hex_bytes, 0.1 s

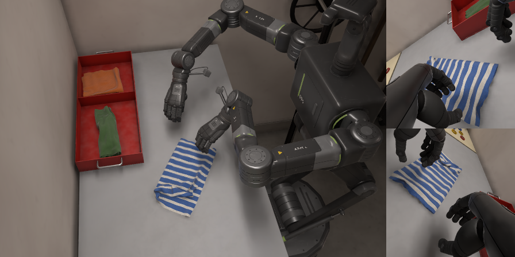R -51 1150 975, -1 100 -6, -26 -6 -97, 40, tips 15 19 124, 21 74 125, 4 74 125, -13 75 122, -28 77 109. L 57 1153 836, -3 100 -1, 88 4 47, 35, tips 15 -22 124, 21 -72 125, 4 -72 125, -13 -72 122, -28 -74 110. Base. Camera 1234, 0 79 62, 100 0 0

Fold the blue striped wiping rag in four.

800800800800800800955800800800800800800800800800800800800800800800800800800800800800A2B800800800800800800800800800800800800800800800800800800
